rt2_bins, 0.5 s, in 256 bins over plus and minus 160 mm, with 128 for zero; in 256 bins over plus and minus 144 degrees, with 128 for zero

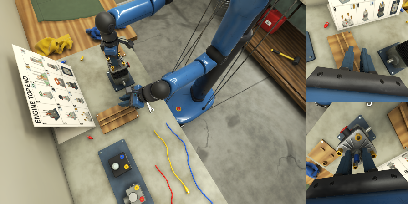R 539 146 172, 0 0 -100, 10 100 0, 29. L 512 354 127, 76 -10 -64, -14 -99 0, 20. Base. Camera 418 678 853, -6 -39 -92, -100 8 3

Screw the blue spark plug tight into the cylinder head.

0 128 128 128 128 128 183 177 128 128 128 128 128 128 200 128 128 128
